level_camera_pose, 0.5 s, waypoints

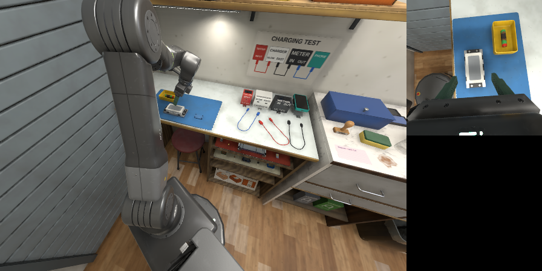R -141 480 641, -39 91 13, 31 0 95, 80. Base. Camera 602, 0 79 61, 100 0 0
R465620410461591513531500595080 B500500500

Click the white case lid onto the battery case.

done
